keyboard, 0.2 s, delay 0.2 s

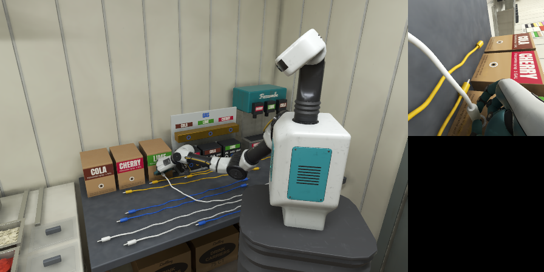R -237 709 1295, -28 75 60, -90 0 -43, 2, tips 14 36 105, 19 60 108, 6 45 63, -10 43 55, -22 42 50. Base. Camera 753, 0 35 94, 100 0 0

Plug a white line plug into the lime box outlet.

> d4 s7 x2 thumb 0 -5 4 index -2 5 4
